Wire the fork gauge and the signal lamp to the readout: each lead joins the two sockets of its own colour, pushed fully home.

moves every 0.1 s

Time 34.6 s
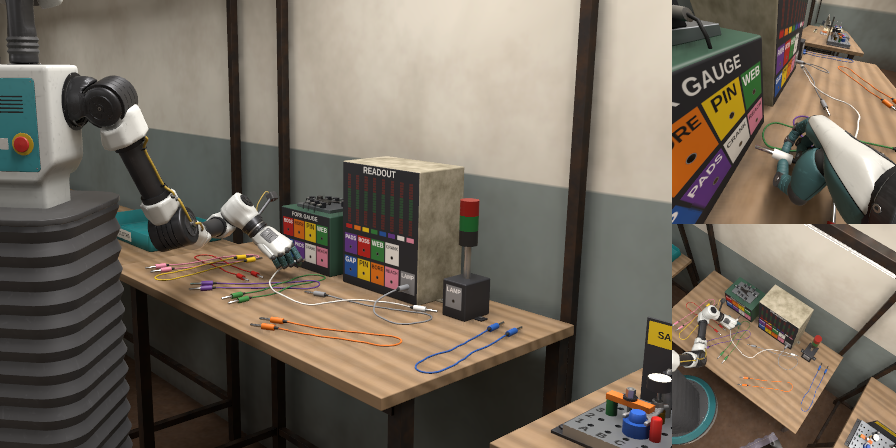C512 R471641764538587532564500423002t517534606i521557608m507545563r490543556l478542551e402598695

R506502506t503515493i502485490
Rt503510496i500489493m500500499
Rt502507497i501493495
hold
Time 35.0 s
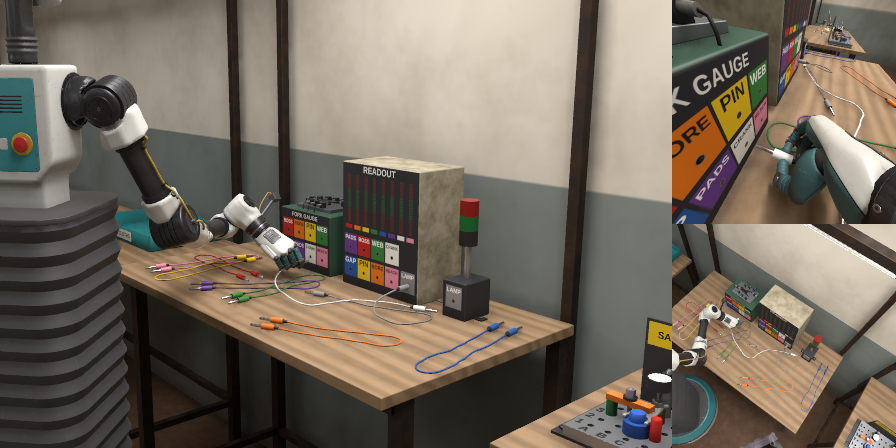C512 R472642765538587532564500423002t518534606i518557608m507545562r490543556l478542551e403597697

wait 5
R499498499
hold
hold
hold
R500498501
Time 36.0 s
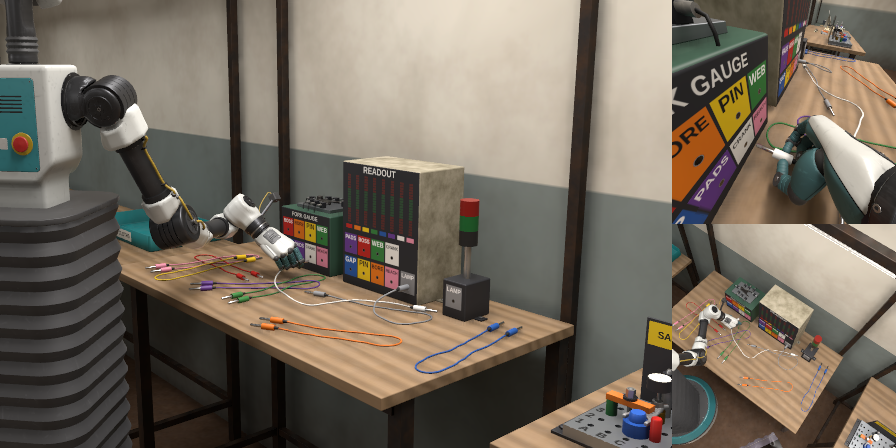C512 R472642765538587532564500423002t518534606i518557608m507545562r490543556l478542551e403597697

R501498503
R501498505
R501499505
R502499504
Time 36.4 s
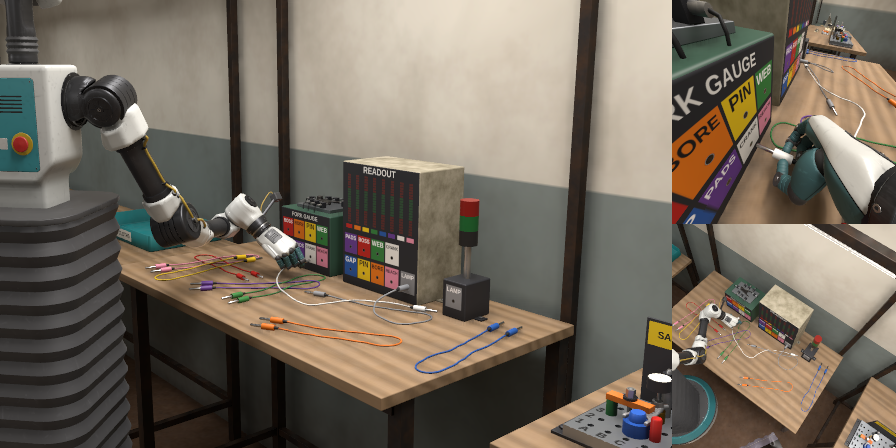C512 R473642767538587532564500423002t518534606i518557608m507545562r490543556l478542551e403597699

R503498503
R501496503
R499495502
R498494502
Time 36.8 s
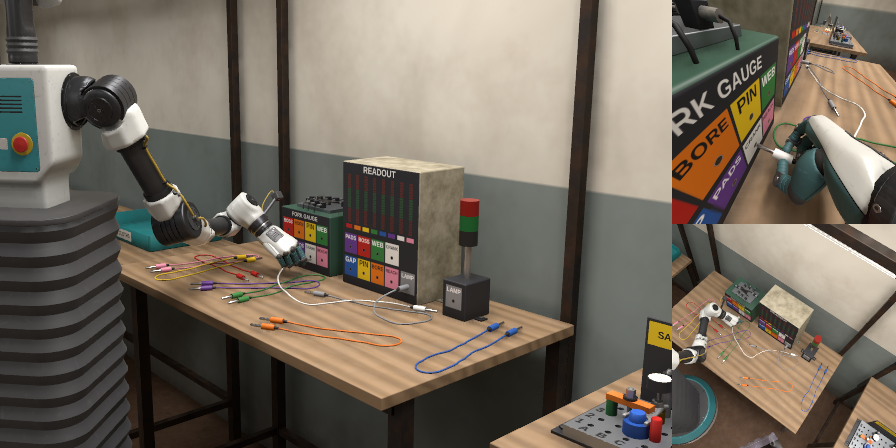C512 R474641768538587532564500423002t518534606i518558607m507545562r490543556l478542551e404596701

R499494502
R499494502t502508497i502491495m500500501
R499494502t502510496i502489494
R502495502t502511495i502488493
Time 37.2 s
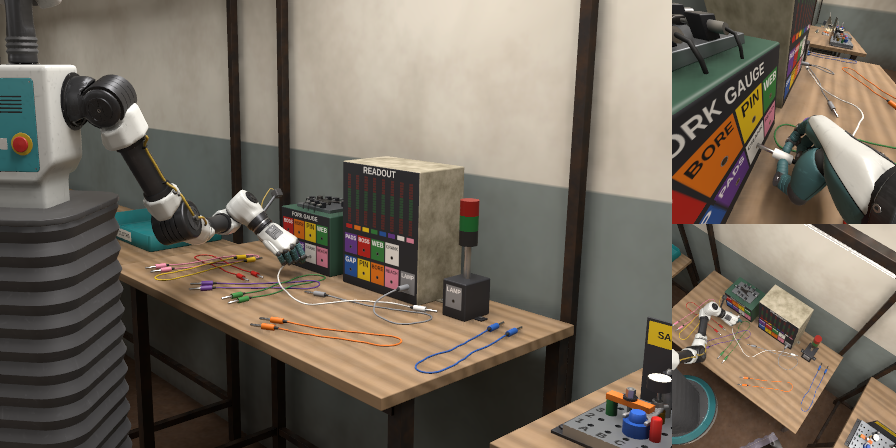C512 R474640769538587532564500423002t518534606i518557608m507545563r490543556l478542551e404596701

R504497501t502510495i502489494
R504498500t502507497i502492496m500500499
hold
hold
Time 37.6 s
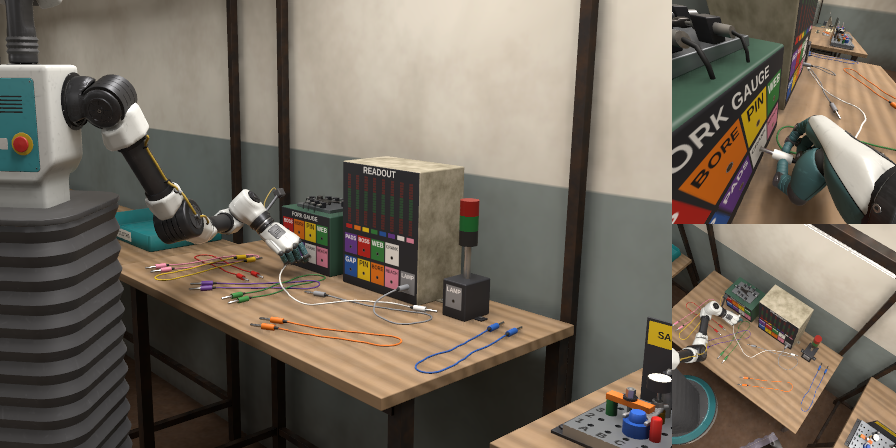C512 R475640769538587532564500423002t518534606i519557608m507545562r490543556l478542551e404595702

hold
Rt502510495i501489493m500500501
R500498501t503513494i502487492
R502498503500501499500t503514493i503487491
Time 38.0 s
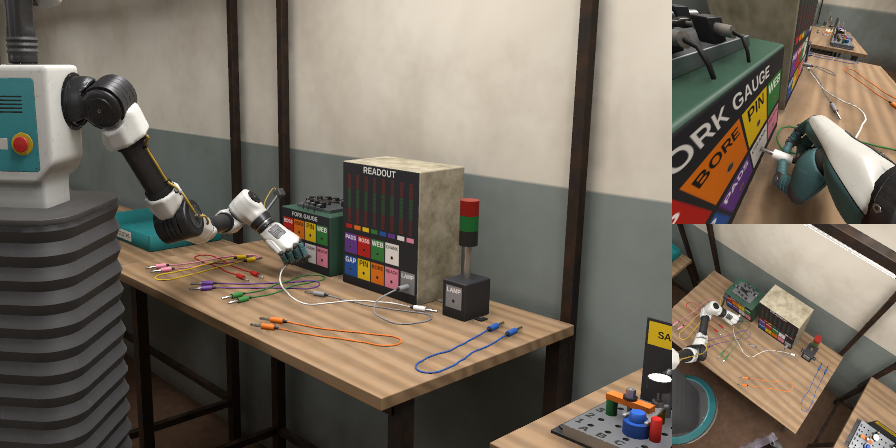C512 R476640769538587532564500423002t518534606i518557608m507545563r490543556l478542551e404595702

R504498505501502498500t503517491i504484489
R505498506502503498500t503513494i503487492
R507497508503503497500t503515493i503486491
R509498509502503497500t504518490i504483488
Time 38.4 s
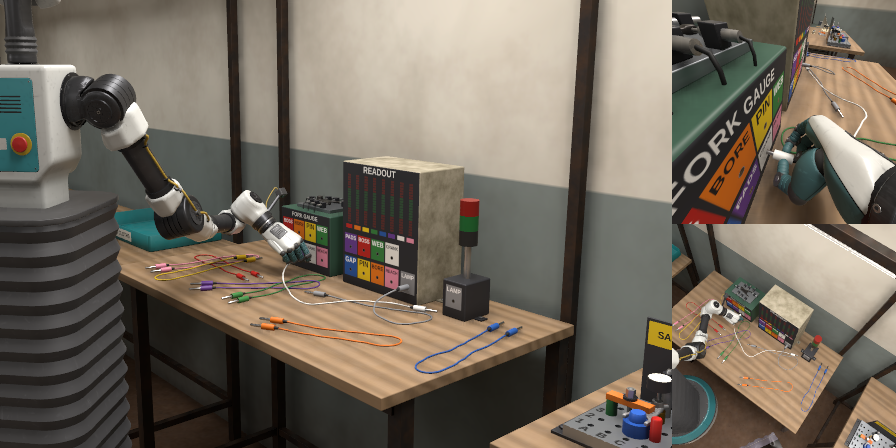C512 R478640771542585532561500420001t517534605i519557607m507545563r490543556l478542551e404594706

R509498509502503498500t505521488i505481486
R511498510t506523486i505479484
R511498511t506525484i506477482
R510498510t505527482i506475481
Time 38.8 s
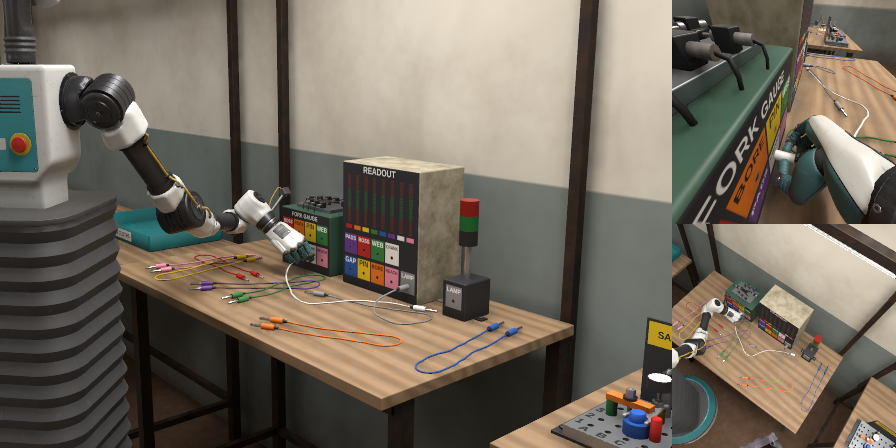C512 R480639773543584532559500419001t516535605i519557607m507545563r490543556l478542551e405591710

R509497510
R510497510
hold
hold
hold
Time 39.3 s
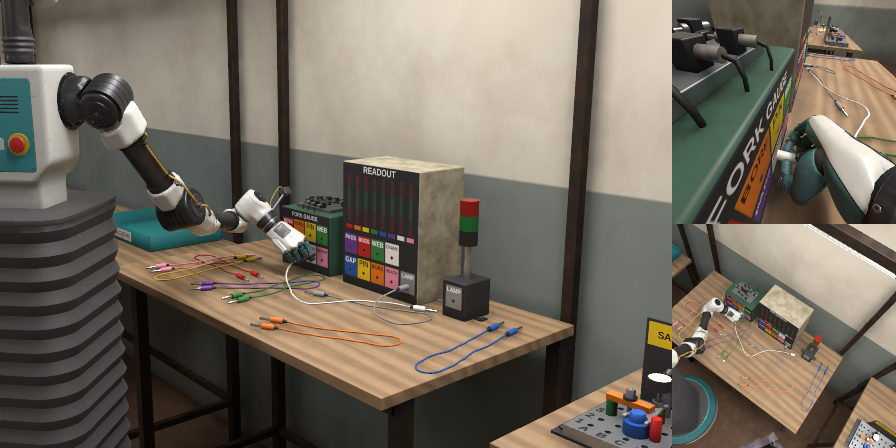C512 R481639774544584532559500419000t513536604i518558608m507545563r490543556l478542551e405590712

R504498503t508523485i506476482l500500501
R500498499t506513495i503486491m500499504r500499504l501498502
R500498498t504499500i500501498m500500507r500496506l501497505
Rt503492503i499508500m500499509r500498508l501498507
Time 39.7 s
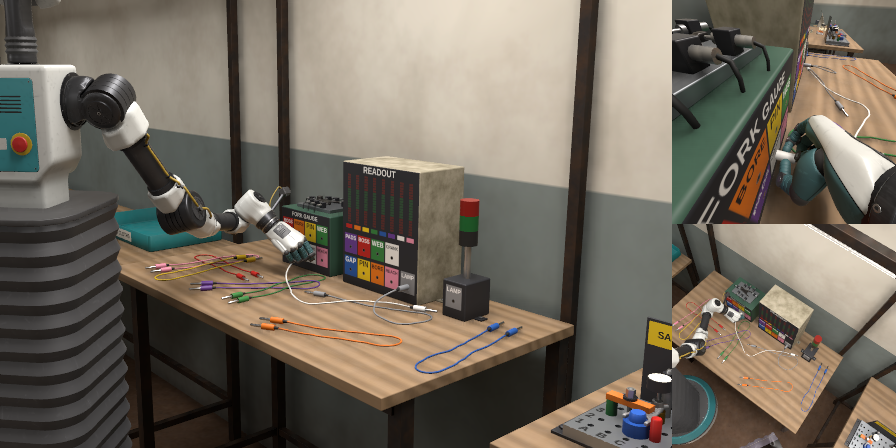C512 R480639774543584533559501419001t514536605i519558607m507544567r490541559l479540553e405592709

Rt504490503i499509500m500499508r500499506
Rt503491503i499507501m500499505r500501504l500500503
Rt501498499i500502500m499500504r500500502l500500502
Rm499500504
